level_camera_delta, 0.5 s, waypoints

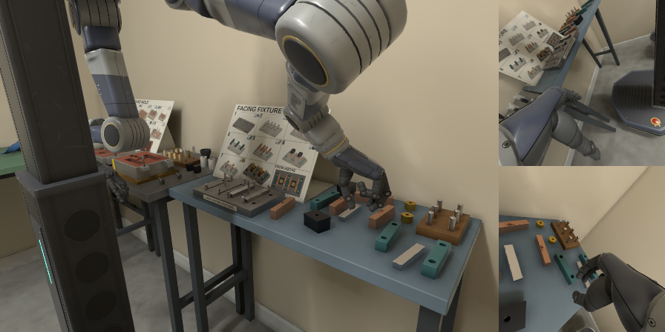R 229 278 592, 4 100 2, 99 -4 -16, 25, tips 15 27 124, 23 66 125, 6 67 126, -10 41 66, -21 39 59. L -479 366 886, 0 100 0, -100 0 -1, 96, tips 15 12 123, 21 -106 124, 4 -106 125, -13 -107 122, -28 -104 102. Base. Camera 1203, -1 30 96, 100 4 0

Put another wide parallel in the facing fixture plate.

R547510436498566500501t500500500i500500500m500500500r500500499l500500500 L500500500 B500500500
